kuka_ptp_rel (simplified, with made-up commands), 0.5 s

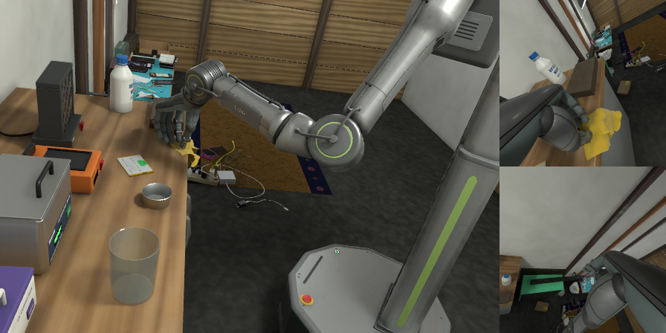R joints 132 14 22 15 -114 20, 672 -23 1725, 0 0 -100, 100 0 0, 114, tips 18 -13 147, 25 124 148, 5 125 149, -15 125 145, -33 123 122. L joints 8 32 93 44 -65 -20, 590 423 818, 0 0 -100, -93 38 -1, 14, tips 19 -40 148, 25 -72 149, 5 -72 149, -15 -72 145, -32 -75 130. Torso joints 841. Camera -11 1275 1365, 36 -79 -50, -85 -49 17

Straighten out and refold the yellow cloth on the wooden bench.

R: PTP_REL {A1 -0.10, A2 0.02, A3 0.39, A4 0.02, A5 -0.25, A6 0.06}
L: PTP_REL {A1 6.06, A2 2.00, A3 -11.37, A4 9.14, A5 0.16, A6 -14.03}
L: GRIP(17.2)
